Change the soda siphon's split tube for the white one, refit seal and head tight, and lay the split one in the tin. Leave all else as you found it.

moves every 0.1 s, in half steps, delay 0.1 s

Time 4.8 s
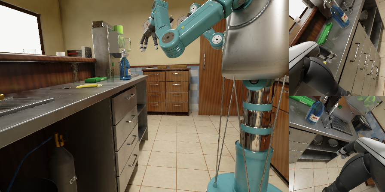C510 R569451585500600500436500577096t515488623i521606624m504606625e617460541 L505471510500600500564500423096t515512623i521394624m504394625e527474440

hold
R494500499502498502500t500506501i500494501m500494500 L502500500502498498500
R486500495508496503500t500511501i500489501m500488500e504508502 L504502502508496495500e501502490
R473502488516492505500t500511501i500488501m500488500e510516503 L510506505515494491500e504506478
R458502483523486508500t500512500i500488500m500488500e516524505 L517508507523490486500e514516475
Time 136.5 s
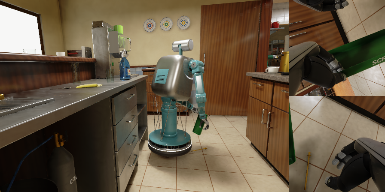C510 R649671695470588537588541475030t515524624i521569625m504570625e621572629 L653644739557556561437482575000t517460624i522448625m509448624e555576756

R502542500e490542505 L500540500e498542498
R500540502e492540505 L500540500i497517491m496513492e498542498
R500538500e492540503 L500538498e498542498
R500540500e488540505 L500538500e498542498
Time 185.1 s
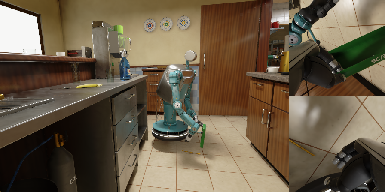C510 R608694685507544589440573469036t515522624i521572625m504573625e576599672 L653665698583547469545478586000t516460624i521447625m505447624e628600796

R498498498504502506500
hold
hold
B500501499
B503509489
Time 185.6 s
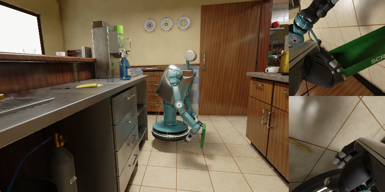C510 R608694684507541591436572472036t515522624i521572625m504573625e580598671 L653665698583547469545478586000t516460624i521447625m505447624e628600796

B508523473
B513536458
B514540453
B512535460
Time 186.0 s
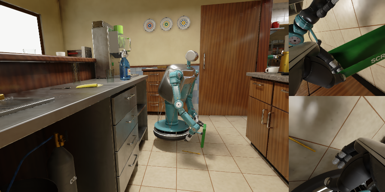C510 R610694688516542590434572478036t515522624i521572625m504573625e581598678 L656665698579547461553478582000t516460624i521447625m505447624e643600797

B507522475
hold
hold
hold
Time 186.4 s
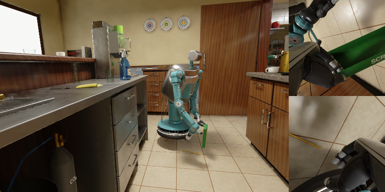C510 R612694691521542588433572482036t515522624i521572625m504573625e582598682 L659665697577547456558478578000t516460624i521447625m505447624e649600798

hold
hold
R498500500498500498500t500497500i500502500m500502500 L500500500
R498500498496498496500t500494500i500506500m500506500 L500502500498502500500
